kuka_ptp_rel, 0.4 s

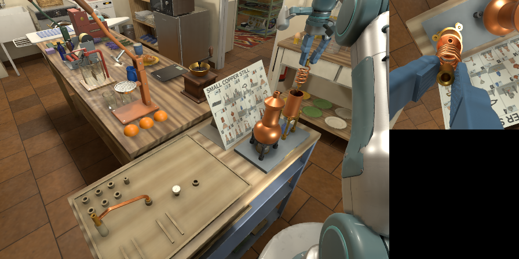R joints 61 50 46 1 84 -14, 380 -625 382, 1 1 -100, 74 68 1, 19. Torso joints 312. Base. Camera 148 234 738, 52 -55 -66, -74 -67 -3

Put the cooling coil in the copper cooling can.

PTP_REL {A1 0.07, A2 0.15, A3 4.01, A4 0.01, A5 -4.16, A6 -0.10}
GRIP(0.0)
